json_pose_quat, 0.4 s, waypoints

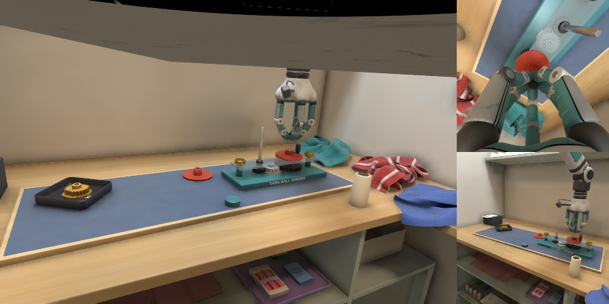R 722 -52 130, 0 0 -100, 100 9 -1, 13, tips 0 -14 145, 14 -5 145, 9 12 146, -9 11 145, -13 -4 145. Camera -28 181 289, 96 -8 -27, -7 -100 5
{"arm": {"position": [0.722, -0.052, 0.130], "rotation": [0.001, -0.673, -0.739, 0.002], "gripper": 0.013, "thumb": [0.000, -0.014, 0.145], "index": [0.014, -0.005, 0.145], "middle": [0.009, 0.012, 0.146], "ring": [-0.009, 0.011, 0.145], "little": [-0.013, -0.004, 0.145]}}

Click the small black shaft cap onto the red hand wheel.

{"arm": {"position": [0.722, -0.052, 0.116], "rotation": [-0.001, -0.673, -0.739, 0.000], "gripper": 0.000, "thumb": [0.000, 0.003, 0.135], "index": [-0.010, 0.003, 0.129], "middle": [-0.006, -0.008, 0.129], "ring": [0.006, -0.007, 0.129], "little": [0.010, 0.003, 0.130]}}
